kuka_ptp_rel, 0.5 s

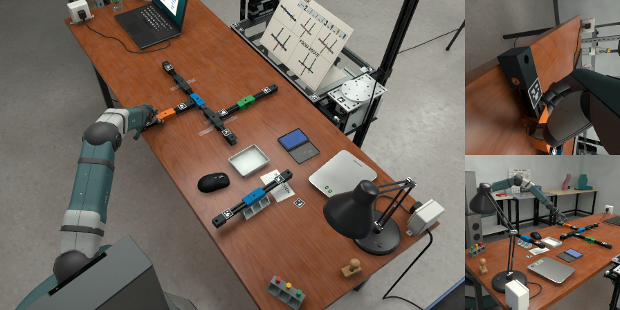R joints 47 63 70 -2 -54, 568 -566 23, -10 -60 -79, 99 -11 -4, 24, tips 16 28 124, 21 67 125, 4 67 125. Torso joints 549. Base. Camera -496 -13 1277, 45 -41 -79, -67 -74 0

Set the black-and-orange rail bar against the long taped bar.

PTP_REL {A1 0.35, A2 0.20, A3 -0.62, A4 0.42, A5 -0.22}
GRIP(9.4)
SET_thumb({thumb_x 1.5, thumb_y -0.2, thumb_z -0.9})
SET_index({index_x 0.1, index_y 0.1, index_z -0.9})
